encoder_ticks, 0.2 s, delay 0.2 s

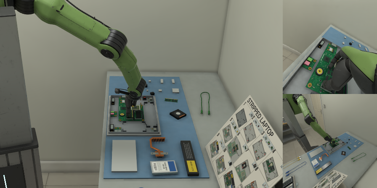R joints -48 53 60 22 73, 127 -573 39, 4 12 -99, 94 -34 0, 27, tips 15 18 124, 16 76 125, 7 45 64, -10 42 58. Torso joints 886. Base. Camera -1268 -78 978, 81 -32 -49, -35 -93 4
1499,2651,2734,2294,2876,27,15,18,124,16,76,125,7,45,64,-10,42,58,886,0,0,2048

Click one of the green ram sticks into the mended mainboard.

1520,2632,2722,2280,2841,12,15,24,123,16,70,125,7,45,64,-10,41,58,886,0,0,2048
